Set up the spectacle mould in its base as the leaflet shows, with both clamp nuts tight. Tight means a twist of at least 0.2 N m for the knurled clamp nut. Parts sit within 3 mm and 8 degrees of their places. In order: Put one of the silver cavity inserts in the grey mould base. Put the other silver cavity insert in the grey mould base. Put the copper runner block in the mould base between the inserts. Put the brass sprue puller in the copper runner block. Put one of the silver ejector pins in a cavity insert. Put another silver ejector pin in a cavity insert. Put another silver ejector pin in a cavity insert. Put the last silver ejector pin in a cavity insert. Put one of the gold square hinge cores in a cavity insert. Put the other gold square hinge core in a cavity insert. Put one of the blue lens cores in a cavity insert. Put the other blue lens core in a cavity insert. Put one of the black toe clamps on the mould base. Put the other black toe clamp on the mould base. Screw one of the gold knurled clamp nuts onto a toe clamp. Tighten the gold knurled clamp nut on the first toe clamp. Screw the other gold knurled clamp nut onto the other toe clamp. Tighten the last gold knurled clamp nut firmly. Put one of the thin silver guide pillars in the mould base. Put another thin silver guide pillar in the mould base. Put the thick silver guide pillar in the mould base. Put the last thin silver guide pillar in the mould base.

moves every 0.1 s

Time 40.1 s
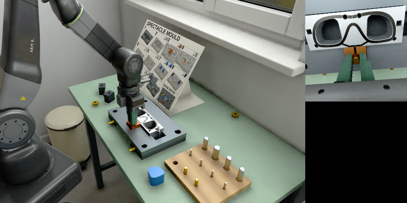C534 R485644431501600500552499415013e437507414

R499501500500500500515
R499501500500500500508
hold
hold
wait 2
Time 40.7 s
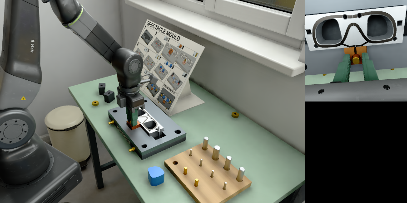C534 R485644432501600500552499415021e437508414

R500499499
hold
hold
hold
R499492500
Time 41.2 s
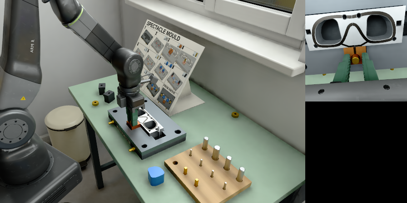C534 R485644431501600500552499415021e437508414

R500484499
R505474496
R513470491
R527478481
